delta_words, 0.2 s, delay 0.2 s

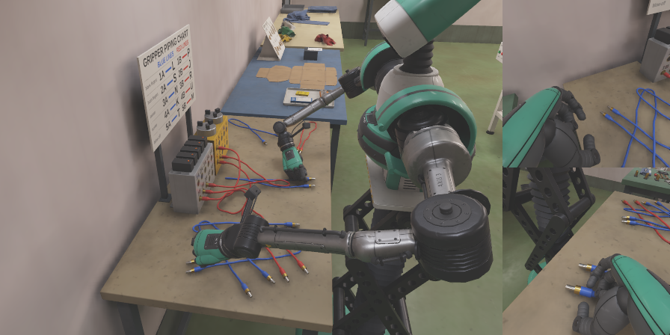R 213 814 1231, 49 87 -4, -6 -1 -100, 13, tips 17 27 107, 18 67 108, 6 43 74, -10 40 66, -21 39 60. L -81 638 656, 10 87 49, 98 1 -21, 13, tips 18 -27 106, 17 -67 108, 6 -43 74, -10 -40 66, -22 -39 59. Base. Camera 818, 0 53 85, 100 0 0

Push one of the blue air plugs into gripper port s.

R down 4 near 6 tipaway 1 ccw 4 close 5t500504500i500496500m500500500r500500500l500500500 L right 0 open 1t500500500i500500500m500500500r500500500l500500500 B500500500
